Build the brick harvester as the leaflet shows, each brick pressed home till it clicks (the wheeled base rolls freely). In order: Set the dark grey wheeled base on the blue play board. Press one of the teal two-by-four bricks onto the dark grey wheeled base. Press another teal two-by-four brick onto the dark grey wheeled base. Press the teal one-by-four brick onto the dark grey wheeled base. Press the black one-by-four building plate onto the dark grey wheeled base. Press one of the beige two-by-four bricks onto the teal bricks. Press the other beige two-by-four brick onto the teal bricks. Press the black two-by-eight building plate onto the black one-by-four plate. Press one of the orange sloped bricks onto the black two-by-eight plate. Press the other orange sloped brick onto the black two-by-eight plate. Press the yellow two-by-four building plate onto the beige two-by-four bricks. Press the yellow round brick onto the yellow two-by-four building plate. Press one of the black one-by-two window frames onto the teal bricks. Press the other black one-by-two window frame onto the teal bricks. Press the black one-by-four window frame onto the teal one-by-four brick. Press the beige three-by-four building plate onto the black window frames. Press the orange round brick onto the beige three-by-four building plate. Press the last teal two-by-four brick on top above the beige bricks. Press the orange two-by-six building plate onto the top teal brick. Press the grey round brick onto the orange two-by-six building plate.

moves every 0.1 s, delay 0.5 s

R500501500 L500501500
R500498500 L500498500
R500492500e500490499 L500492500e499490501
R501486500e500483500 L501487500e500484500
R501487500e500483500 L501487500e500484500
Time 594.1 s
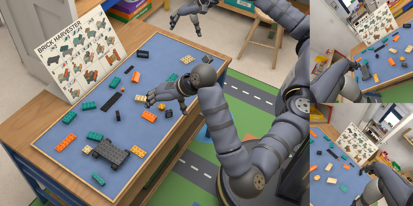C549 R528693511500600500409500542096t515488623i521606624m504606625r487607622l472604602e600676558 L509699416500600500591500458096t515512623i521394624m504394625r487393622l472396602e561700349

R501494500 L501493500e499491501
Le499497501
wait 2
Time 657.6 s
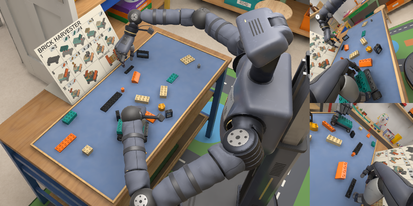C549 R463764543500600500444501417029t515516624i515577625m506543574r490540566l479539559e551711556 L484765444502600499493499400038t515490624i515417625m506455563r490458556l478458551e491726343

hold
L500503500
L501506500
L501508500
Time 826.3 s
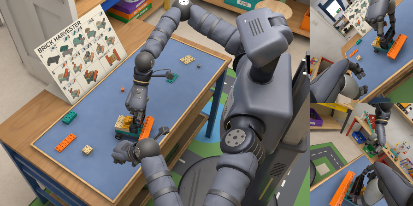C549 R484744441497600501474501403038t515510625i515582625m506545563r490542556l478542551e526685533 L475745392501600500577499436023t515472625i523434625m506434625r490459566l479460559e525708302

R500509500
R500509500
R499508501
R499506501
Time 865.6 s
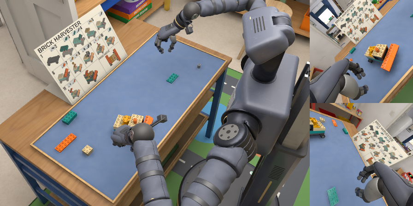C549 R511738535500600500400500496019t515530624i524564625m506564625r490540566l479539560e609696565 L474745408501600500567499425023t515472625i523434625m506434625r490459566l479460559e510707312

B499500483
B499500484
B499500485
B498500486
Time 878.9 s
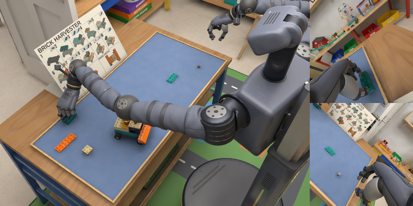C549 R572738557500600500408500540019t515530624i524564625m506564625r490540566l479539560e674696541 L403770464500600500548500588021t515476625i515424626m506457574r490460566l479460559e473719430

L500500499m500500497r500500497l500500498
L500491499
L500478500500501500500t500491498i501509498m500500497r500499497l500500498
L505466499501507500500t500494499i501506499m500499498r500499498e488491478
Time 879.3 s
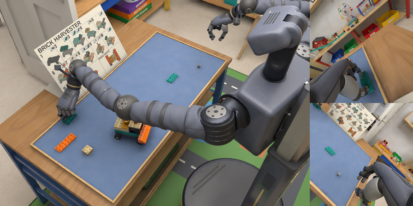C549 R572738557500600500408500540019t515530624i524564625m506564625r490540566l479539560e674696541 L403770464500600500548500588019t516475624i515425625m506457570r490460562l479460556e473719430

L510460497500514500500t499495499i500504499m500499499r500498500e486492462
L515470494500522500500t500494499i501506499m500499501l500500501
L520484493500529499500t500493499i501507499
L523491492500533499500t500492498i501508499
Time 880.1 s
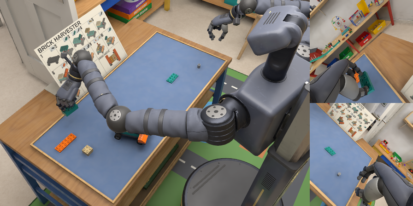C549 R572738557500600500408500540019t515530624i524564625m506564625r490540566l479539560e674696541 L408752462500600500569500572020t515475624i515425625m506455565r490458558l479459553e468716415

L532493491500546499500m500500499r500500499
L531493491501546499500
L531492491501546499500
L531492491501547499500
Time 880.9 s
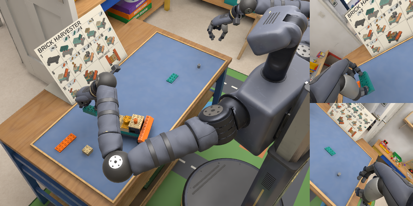C549 R572738557500600500408500540019t515530624i524564625m506564625r490540566l479539560e674696541 L434745454500600499588500452019t515475625i515425625m506455563r490457556l478458551e471712366

L527494492501542499500
L524498493501537499500
L514506496501524499500
L505514499500510499500
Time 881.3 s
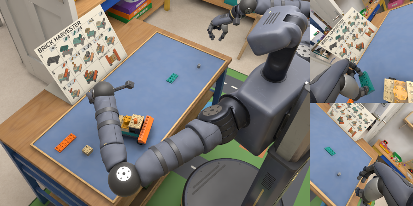C549 R572738557500600500408500540019t515530624i524564625m506564625r490540566l479539560e674696541 L449741450500600499535499406019t515475625i515425625m506455563r490457556l478458551e477704352

L501512500t500491498i501509499
Lt500494498i500506499
Lt500495499i500504499m500500502r500501502l501501501
Lm500501503l501501502
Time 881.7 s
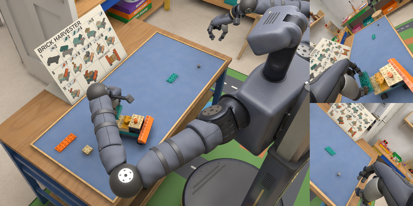C549 R572738557500600500408500540019t515530624i524564625m506564625r490540566l479539560e674696541 L460739447500600500477500403019t515475625i515425625m506455563r490457556l478458551e478702350

Lm500501503r500501503l501501503
L499502500499499497500m500500503
L500502500498499494500
L500502500
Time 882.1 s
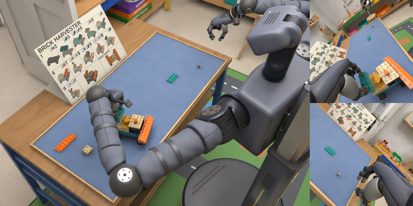C549 R572738557500600500408500540019t515530624i524564625m506564625r490540566l479539560e674696541 L461743447500600499473500404020t515475624i515425626m506455563r490457556l478458551e478703351

L499503500
L500503500
L500503500
L500505500
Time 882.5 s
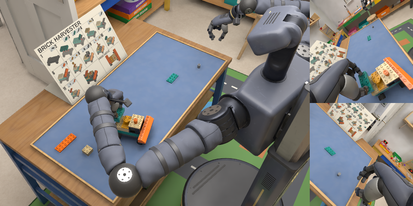C549 R572738557500600500408500540019t515530624i524564625m506564625r490540566l479539560e674696541 L461743447504600498474499404019t515475624i515425625m506456567r490458559l479459554e478704351

L500507500
L501510499
L501512499
L501511500
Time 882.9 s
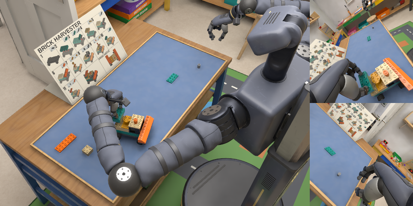C549 R572738557500600500408500540019t515530624i524564625m506564625r490540566l479539560e674696541 L461744447506600498474499404019t515475624i515425625m506456567r490458560l479459554e477704352

L501510500
L501507500
L501504500
L501503500
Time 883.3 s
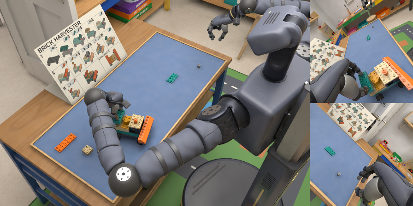C549 R572738557500600500408500540019t515530624i524564625m506564625r490540566l479539560e674696541 L461747447506600498474499404019t515475624i515425625m506456567r490458560l479459554e477705352

hold
L500502499
L500502498
hold
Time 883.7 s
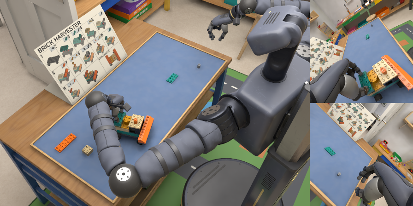C549 R572738557500600500408500540019t515530624i524564625m506564625r490540566l479539560e674696541 L461750447506600498474499404019t515475624i515425625m506456567r490458560l479459554e478705352

L500502499
L500503500
L500504501
L500506501t500495499i501506500
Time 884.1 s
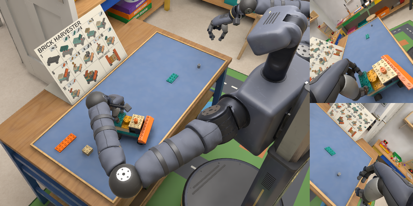C549 R572738557500600500408500540019t515530624i524564625m506564625r490540566l479539560e674696541 L462751446506600498474499404019t515475624i515425625m506456567r490458560l479459554e478705351

L500509501t500493498i501507499m500500499
L500512500t500492498i501508499m500500498r500500499l500500499
L500514500t500490498i501508499m500500497r500499498l500499498
L500517499499500499500t500489498i501509499m500500497r500499497
L500519499t500488498i501510499l500499498
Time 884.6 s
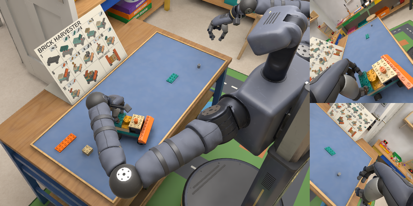C549 R572738557500600500408500540019t515530624i524564625m506564625r490540566l479539560e674696541 L462751446506600498474499404019t515475624i515425625m506456567r490458560l479459554e478705351

L500520499
L500523500t501488498m500499499
hold
L499522499
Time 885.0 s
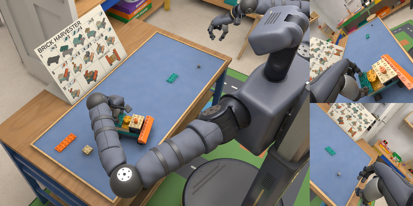C549 R572738557500600500408500540019t515530624i524564625m506564625r490540566l479539560e674696541 L462752447505600499474500403020t515476624i515426625m506456566r490458559l478459553e478705351

L499518499
L499513499
L500508499
L500504499
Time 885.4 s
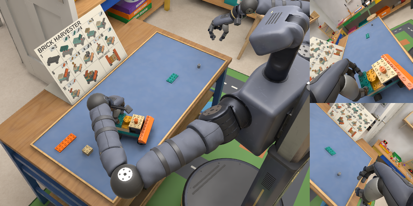C549 R573737556499600500408499540019t515530624i524564625m506564625r490540566l479539560e674696541 L462752447505600499474500403020t515476624i515426625m506455563r490457557l478458551e478705351

L500503499
L500503500
hold
hold
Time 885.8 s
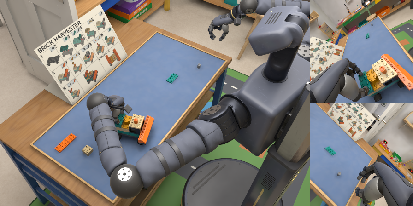C549 R572738557500600500408500540019t515530624i524564625m506564625r490540566l479539560e674696541 L462752447505600498474500403021t515476624i515426625m506455563r490457557l478458551e478705352

hold
Lr500499499
L500502500t500493499i501507499m500501502r500500501l501501501
Lt500501500i501502500m500502507r500501504l501503503
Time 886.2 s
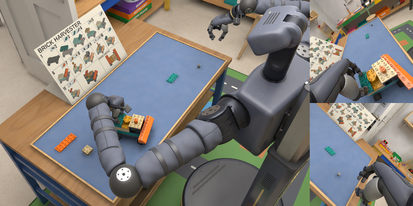C549 R572738557500600500408500540019t515530624i524564625m506564625r490540566l479539560e674696541 L462752446506600498474499403020t515475624i515426625m506455563r490457557l478458551e478705351

L500501500t500507500i500499500m500501507r500501506l501502507
Lt500508500i500498500m500501508r500501504
L500500500t500508500m500500506l500500504
L500499500t500503500i500497500r500500502
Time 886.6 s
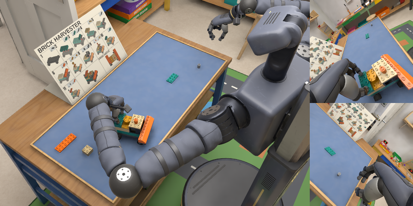C549 R572738557500600500408500540019t515530624i524564625m506564625r490540566l479539560e674696541 L462752446506600498474499403020t515475624i515426625m506455563r490457556l478458551e478705351

L500496500r500500502l500500502
L500490500i500499500r500500502
L500484500i500501500r500500502
L500482500
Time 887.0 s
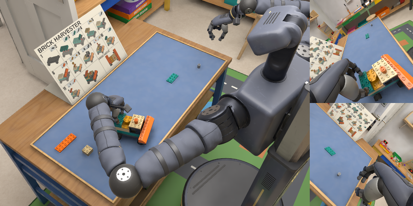C549 R572738557500600500408500540019t515530624i524564625m506564625r490540566l479539560e674696541 L462752446506600498474499403024t515480625i515425625m506456571r490458562l479461557e478705351

L500484500r500501501
L500492500r500501501
hold
L500501500
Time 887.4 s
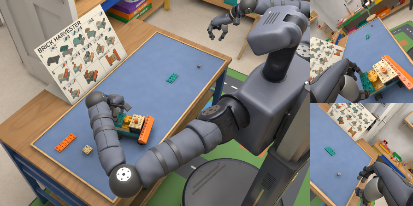C549 R572738557500600500408500540019t515530624i524564625m506564625r490540566l479539560e674696541 L462749446506600498474499403029t515483625i515423625m506456575r490459564l478461559e478705351

hold
L499501500500499500500
L492502502500492500500
L483504505499483501500
